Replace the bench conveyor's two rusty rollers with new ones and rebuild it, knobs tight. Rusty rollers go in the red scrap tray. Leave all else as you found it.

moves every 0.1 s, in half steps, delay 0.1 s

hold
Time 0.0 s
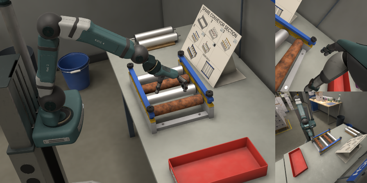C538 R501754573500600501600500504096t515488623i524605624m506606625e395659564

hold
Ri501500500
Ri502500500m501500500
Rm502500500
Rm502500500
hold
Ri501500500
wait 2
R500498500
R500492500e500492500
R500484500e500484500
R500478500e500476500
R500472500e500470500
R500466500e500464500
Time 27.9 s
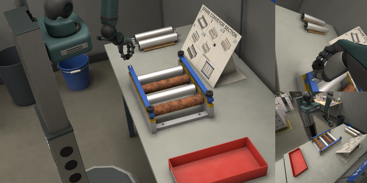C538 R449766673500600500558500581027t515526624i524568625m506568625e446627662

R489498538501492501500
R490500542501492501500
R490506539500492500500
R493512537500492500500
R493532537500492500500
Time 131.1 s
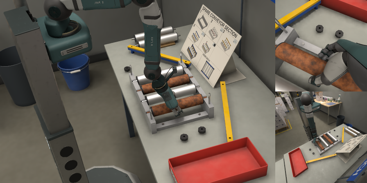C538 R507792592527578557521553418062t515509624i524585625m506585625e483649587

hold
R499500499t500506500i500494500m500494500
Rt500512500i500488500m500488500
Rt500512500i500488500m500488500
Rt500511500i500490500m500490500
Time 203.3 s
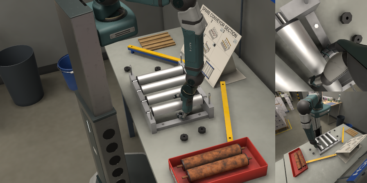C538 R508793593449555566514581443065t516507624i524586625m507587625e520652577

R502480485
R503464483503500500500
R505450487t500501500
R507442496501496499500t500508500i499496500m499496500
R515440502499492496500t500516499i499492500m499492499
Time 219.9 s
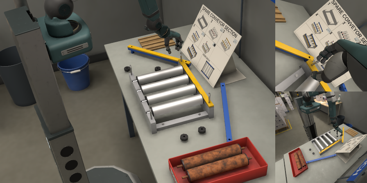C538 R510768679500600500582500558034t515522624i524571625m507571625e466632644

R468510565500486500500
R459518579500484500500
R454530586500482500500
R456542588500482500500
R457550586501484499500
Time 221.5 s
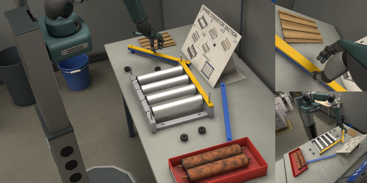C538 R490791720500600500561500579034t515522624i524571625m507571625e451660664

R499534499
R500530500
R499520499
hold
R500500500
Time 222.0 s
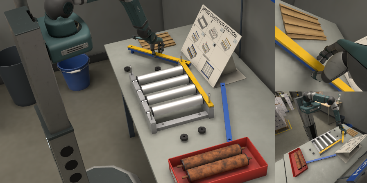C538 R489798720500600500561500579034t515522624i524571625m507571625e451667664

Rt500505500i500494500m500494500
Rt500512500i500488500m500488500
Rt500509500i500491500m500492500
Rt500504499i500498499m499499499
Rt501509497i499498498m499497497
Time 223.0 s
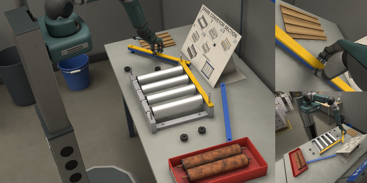C538 R490797720500600500561500579019t515530624i523564625m506565625e451664664

R500472500
R500482500
hold
hold
R500482500
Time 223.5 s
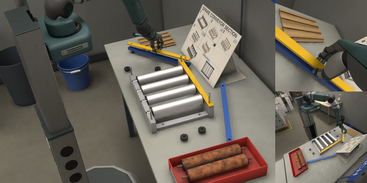C538 R490792720500600500561500579019t515530624i523564625m507564625e451661664

R499462499
R497440494
R498422486500502500500
R493414466499504501500
R486418444499504501500
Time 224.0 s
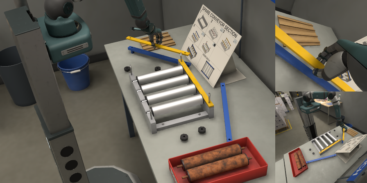C538 R489778718500600501562499578019t515530624i523564625m507564625e452643663

R481438424500506500500
R478460409500510500500
R477480399499512501500
R475494394499512501500
R474500393499512501500
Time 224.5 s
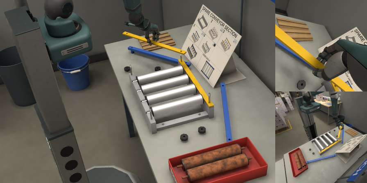C538 R483766695500600501568499573019t515530624i523564625m507564625e454627656

R475500394499514501500
R475500394499514501500
R475500394500516500500
R477500393500518500500
R477500393499520501500
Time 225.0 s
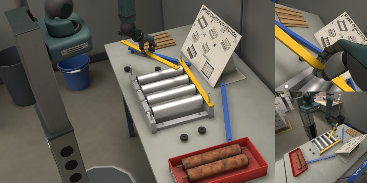C538 R476766666500600501578499563019t515530624i523564625m507564625e462626647

R475500394499522501500
R474500393500522500500
R476500392500526500500
R477500393500528500500
R478502397500528500500
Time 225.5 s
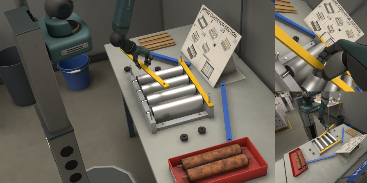C538 R469766638500600502590499544019t515530624i523564625m507564625e473631633

R478506403499528501500
R483510426499524501500
R489516447500518500500
R495524472499510499500
R499528490
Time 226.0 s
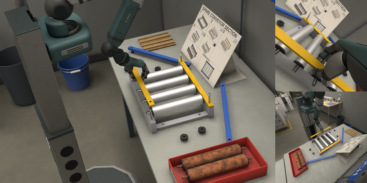C538 R465769618500600502597500524019t515530624i523564625m507564625e481641618

R500518497
R500506500
hold
hold
R501504499
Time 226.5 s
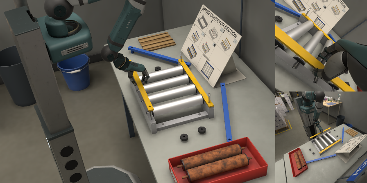C538 R465773618500600501597499523019t515530624i523564625m507564625e481644618

R501510499
R500512500
R500510500
hold
Rt500514496m499494498
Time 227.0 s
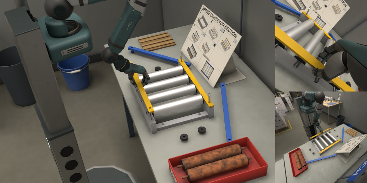C538 R465775618500600501597499523019t515530624i523564625m507564625e482647618

hold
R500500500
R500502500499498501500
R500508500497496500500
R500518500497496500500
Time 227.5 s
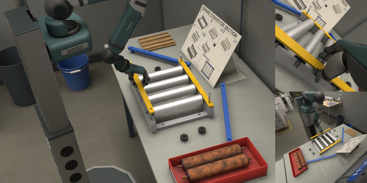C538 R465776618500600500597500524019t515530624i523564625m506564625e482648618

R499532501
R500538500
R499530499
R497520500
R499520501
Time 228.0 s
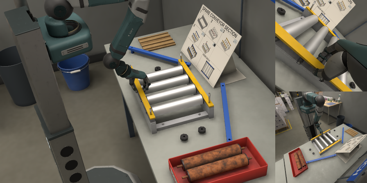C538 R465784618500600499597500525019t515530624i523564625m506564625e482656618

R500524500
R500524500
R499520499
hold
hold
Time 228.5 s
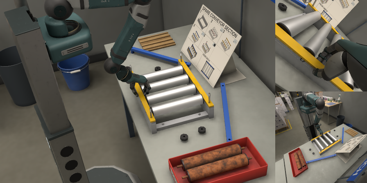C538 R465790618500600500597500525019t515530624i523564625m506564625e482661618

hold
R499502501t500510497i499495498m500495498
Rt500504499i500498499m500498499
Rt500499500i500501500m500501500
R499502499t500497500i500503500m500503500
Rt500495500i500505500m500505500
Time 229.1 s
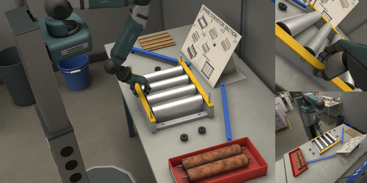C538 R465790618500600500597500526022t515529624i523566625m506566625e482661618

Rt500494500i500505500m500505500
hold
hold
R501496501
R501484501
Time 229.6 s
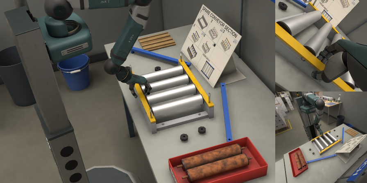C538 R465790618500600499597500526033t515523624i523571625m506571625e482661618

R500468503
R498452513500494500500
R496444528500488500500
R498452548500482500500
R503464562500478500500
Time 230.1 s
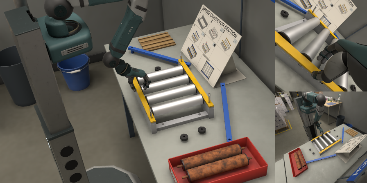C538 R464779622500600500595500532033t515523624i523571625m506571625e480648625

R508478564500478500500
R509490557500482500500
R510498546500486500500
R509500539500490500500
R511500550501488501500
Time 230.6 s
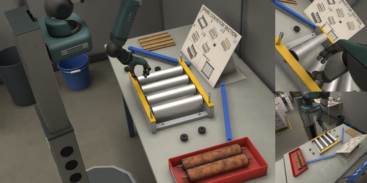C538 R467775636500600499588500547033t515523624i523571625m506571625e473641637

R516500567501484501500
R524500584500482500500
R529500596500480500500
R532498599501482499500
R532498599501484499500
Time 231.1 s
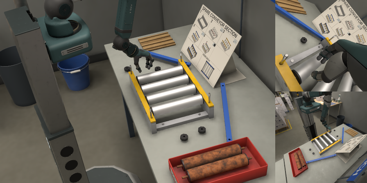C538 R473776657500600499579500561033t515523624i523571625m506571625e465636648

R532500599500486500500
R533502600500486500500
R530506600500488500500
R529514599501490501500
R528524597501490499500
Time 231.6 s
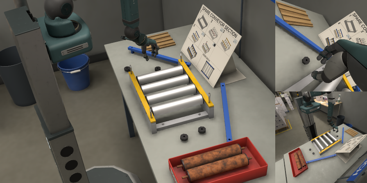C538 R482777684500600499571501571033t515523624i523571625m506571625e458637656

R523532596501490499500
R521538593501490499500
R518544590501490499500
R515548581500492500500
R512546568500494500500
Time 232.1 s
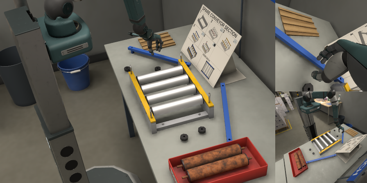C538 R488787710500600499564501577033t515523624i523571625m506571625e453653663

R508536550501496499500
R506524533
R504512516501498499500
hold
hold
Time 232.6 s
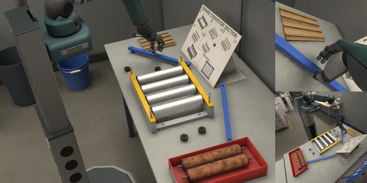C538 R490794720500600499561500579033t515523624i523571625m506571625e451662664

hold
R500514500
R500528500
R500534500
R500530500
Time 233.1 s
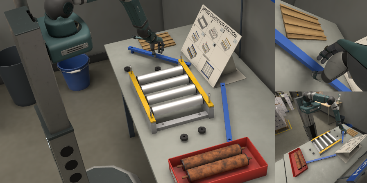C538 R490799720500600500561500579033t515523624i523571625m506571625e451668664

R500518500
hold
hold
Rt500505500i500495500m500495500
Rt500511500i500489500m500489500
Rt500508500i500491500m501492500
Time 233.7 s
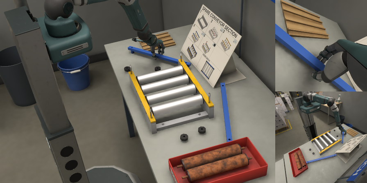C538 R490801720500600500561500579029t515525624i523569625m506569625e451670663

Rt501504500i500499500m500499500
Rt501508498i500499499m500498498
Rt502514496i499496498m499495497
R500498500t501513496i499494498
R500488500t501513496i499492498m500492497
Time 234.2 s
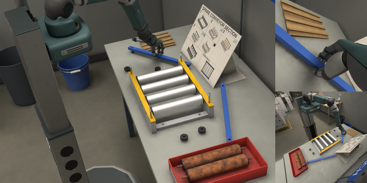C538 R490801720500600500561500579018t515532624i523564625m506564625e451670663

R500478500
R500474500
R499476499i499493498
R500482500
hold
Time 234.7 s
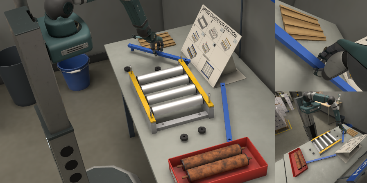C538 R490796720500600500561500579017t515531624i524564625m507564625e451664664

hold
hold
R500484500
R500464500
R501440499
R500422497
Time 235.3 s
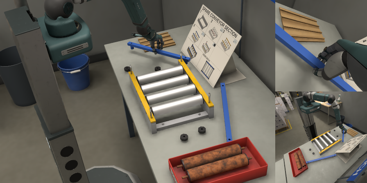C538 R490791720500600500561500579017t515531624i524564625m507564625e451657664

R498408489500502500500
R494402476
R489412453499504501500
R483430431499506501500
R480454414500508500500
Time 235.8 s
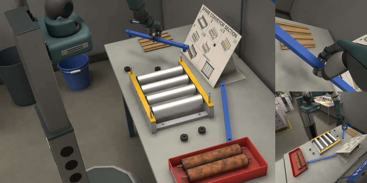C538 R488767713500600500563500578017t515531624i524564625m507564625e451631660

R478474403500510500500
R475490397499512501500
R474498396499512501500
R475500394499514501500
R477500396499514501500t500513496m499494498
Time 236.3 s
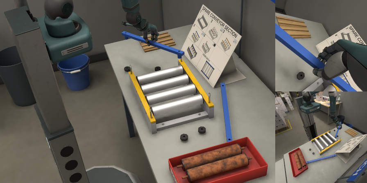C538 R481762686500600501571499571017t515531624i524564625m507564625e455622652

R477500396499514501500
R477500396500516500500
R477500396500518500500
R475500394499520501500
R475500394499522501500
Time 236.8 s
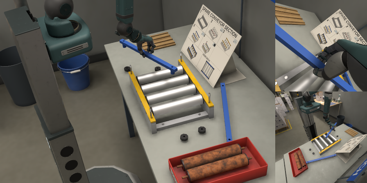C538 R474762658500600501581499559017t515532624i523564625m506564625e463622643

R477500396500524500500
R477502396500526500500
R477502396499528501500
R479502402499528501500
R481502412499526499500
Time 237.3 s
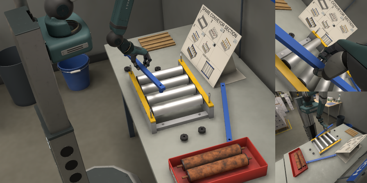C538 R468762630499600501593500538017t515532624i523564625m506564625e475628627

R485504434499522499500
R490508457500516500500
R497516479
R500522492
R500516497
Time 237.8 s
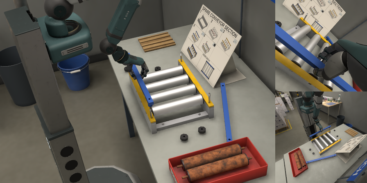C538 R465765618500600501597500524017t515532624i523564625m506564625e480636618

hold
hold
hold
R500504500
R499510499500502500500
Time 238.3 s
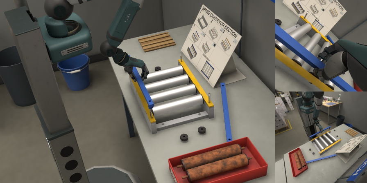C538 R465766618500600501597500524017t515532624i523564625m506564625e480637618

R499512499
R500512500
hold
hold
hold
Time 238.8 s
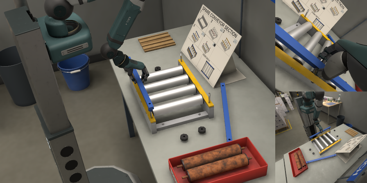C538 R465769618500600501597500523017t515532624i523564625m506564625e481640618

R500502500
R501506499
hold
hold
hold
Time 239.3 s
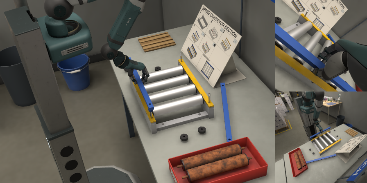C538 R465770617500600501597500523017t515532624i523564625m506564625e481641617

R499506501499498499500
R499514501497496497500
R499524501
R499534501
R499538501500500500500
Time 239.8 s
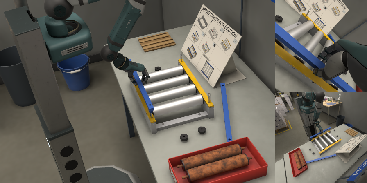C538 R465774618501600500597499525017t515532624i523564625m506564625e482647618

R500536500
R500526500
R500516500
R500508500
R500502500
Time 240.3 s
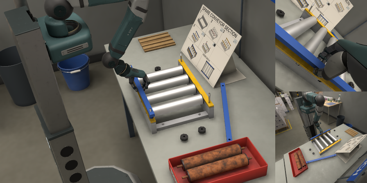C538 R465782618501600500597499525017t515532624i523564625m506564625e482654618

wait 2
Rt501507498i500497499m500497499
Rt499500500i500499500m500499500
Rt500498500i500502500m500502500
Rt500496500i500504500m500504500
Rt500494500i500506500m500506500
Rt500493500i500506500m500505500
Rt500495500i500503500
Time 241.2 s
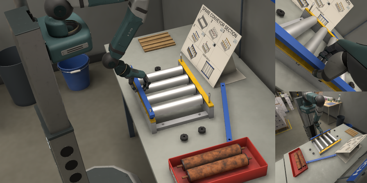C538 R465782618501600500597499525030t515525624i524570625m506570625e482654618

hold
R500492500
R500476500
R500458500
R500446500
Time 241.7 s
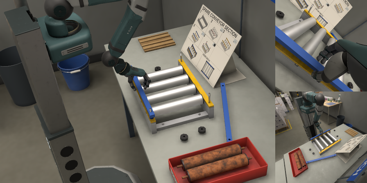C538 R465777618501600500597499525033t515523624i524571625m506571625e482649618

R517448498500502500500
R547462495500506500500
R575478493500508500500
R595488491500510500500
R607494488500510500500
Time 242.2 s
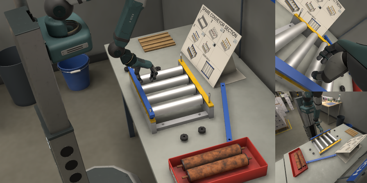C538 R480768616501600500598499519033t515523624i524571625m506571625e480632613

R609498488500510500500
R609498488500508500500
R609498488500508500500
R608498484500508500500
R608498481500506500500
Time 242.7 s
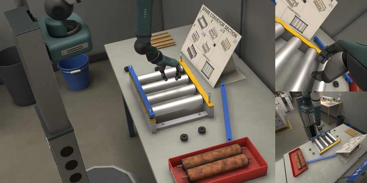C538 R510768614501600500599499511033t515523624i524571625m506571625e479627606

R607498474500508500500
R605500466500510500500
R599500457499510499500
R591500451499510499500
R575498452500510500500
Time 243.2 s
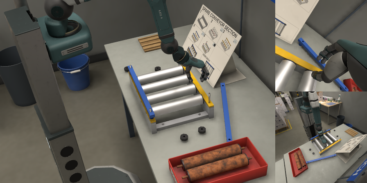C538 R538768604500600500600500503033t515523624i524571625m506571625e481632599

R557498458500508500500
R542498466500506497500
R532500470500506497500
R537508466500506500500
R550516456500508500500
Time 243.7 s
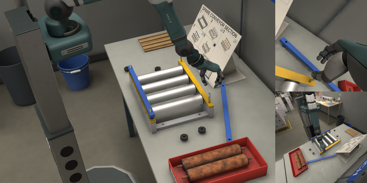C538 R550768595500600500600500496033t515523624i524571625m506571625e482637594

R557536450500508500500
R556562451500508500500
R542580463
R525586477499502499500
R509578489
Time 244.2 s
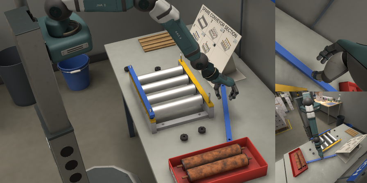C538 R563785585499600500600501490033t515523624i524571625m506571625e484660589

R502558496500502497500
R500536500
hold
hold
hold
